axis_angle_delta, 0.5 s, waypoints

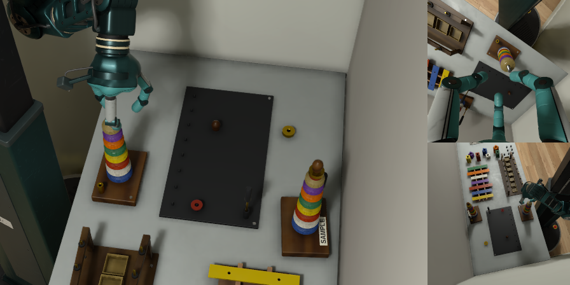R 1 -247 259, 0 0 -100, 93 38 0, 47, tips 0 -32 152, 28 16 152, -28 16 152. Base. Camera -667 -820 1332, 52 28 -81, 49 -87 1

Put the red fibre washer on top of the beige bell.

position: 0.6 -10.5 -8.4; rotation: -0.93 -0.36 0.01 0.1; thumb: 0.0 0.0 0.0; index: 0.0 0.0 0.0; middle: -0.1 0.0 0.0
base: 0.0 0.0 0.0
